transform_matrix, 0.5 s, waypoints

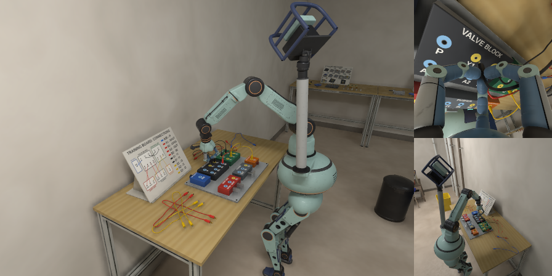R 440 264 914, 2 -30 -95, 14 -94 30, 8, tips 0 -12 131, 11 5 131, -10 5 131. Base. Camera -302 1486 1661, 49 -78 -39, -85 -53 0
matrix: 0.990 0.141 0.017 0.440 0.140 -0.944 -0.298 0.264 -0.026 0.297 -0.955 0.914; gripper: 0.008; thumb: 0.000 -0.012 0.131; index: 0.011 0.005 0.131; middle: -0.010 0.005 0.131
base: 0.000 0.000 0.000

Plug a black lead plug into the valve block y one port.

matrix: 0.984 0.178 0.015 0.441 0.174 -0.936 -0.308 0.262 -0.041 0.305 -0.951 0.930; gripper: 0.000; thumb: 0.000 -0.007 0.128; index: 0.006 0.001 0.126; middle: -0.005 0.000 0.127
base: 0.000 0.000 -0.001
